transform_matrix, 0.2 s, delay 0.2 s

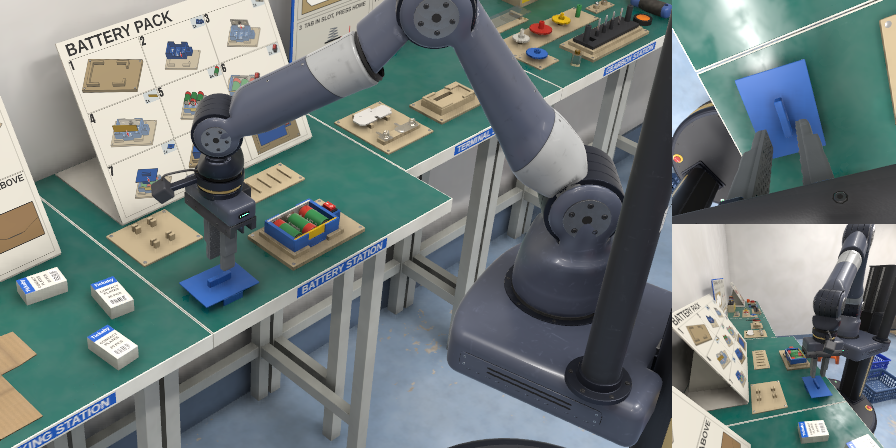R 496 257 64, 0 -1 -100, 96 -29 0, 24. Camera -287 1306 1081, 40 -70 -59, -85 -53 6
matrix: 0.294 0.956 -0.003 0.496 0.956 -0.294 -0.008 0.257 -0.008 -0.001 -1.000 0.064; gripper: 0.024

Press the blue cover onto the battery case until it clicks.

matrix: 0.293 0.956 -0.001 0.497 0.956 -0.293 -0.004 0.260 -0.004 0.000 -1.000 0.060
